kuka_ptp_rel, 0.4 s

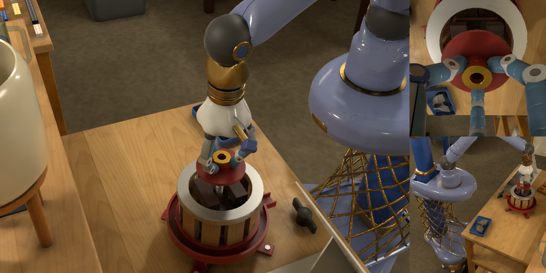R joints -37 37 -28 83 18 64 36, 556 164 224, -1 -1 -100, 86 -51 0, 28, tips 0 -22 146, 18 11 146, -20 11 145. Torso joints 518. Base. Camera 851 703 843, -32 -66 -68, -91 41 3

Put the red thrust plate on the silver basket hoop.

PTP_REL {A1 0.02, A2 0.19, A3 0.37, A4 1.49, A5 0.45, A6 -2.03, A7 -0.34}
GRIP(13.4)
